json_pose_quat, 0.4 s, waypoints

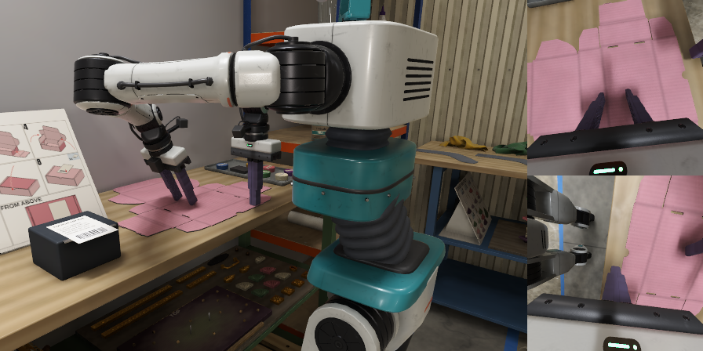R 325 -28 31, 0 0 -100, 100 1 0, 0. L 515 47 19, 1 -44 -90, -100 -1 0, 50. Base. Camera -267 742 361, 57 -78 -26, -80 -59 1
{"right": {"position": [0.325, -0.028, 0.031], "rotation": [0.000, 0.705, 0.710, 0.000], "gripper": 0.000}, "left": {"position": [0.515, 0.047, 0.019], "rotation": [0.156, 0.692, -0.686, 0.160], "gripper": 0.050}, "base": [0.000, 0.000, 0.000]}

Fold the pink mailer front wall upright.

{"right": {"position": [0.327, -0.031, 0.012], "rotation": [-0.001, 0.707, 0.707, 0.000]}, "left": {"position": [0.514, 0.049, 0.007], "rotation": [0.150, 0.691, -0.691, 0.150]}}
